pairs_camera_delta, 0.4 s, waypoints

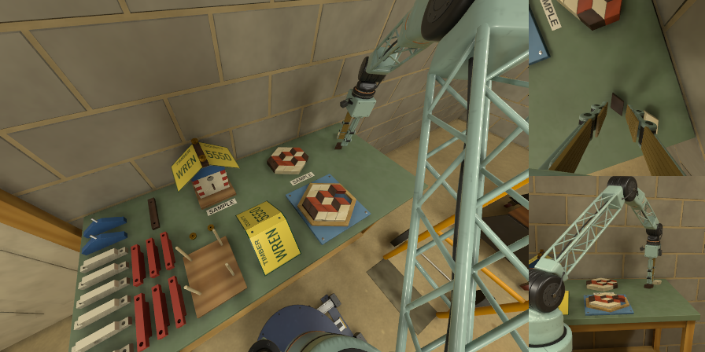R 431 -205 957, 0 64 77, -1 -77 64, 46. Base. Camera 671, 0 -64 -77

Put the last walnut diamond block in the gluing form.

position x=-1 y=+17 z=+20 rotation rx=+0.1 ry=+0.0 rz=-0.1 grip=-21 | base forward=+0 left=+0 turn_left=+0.0
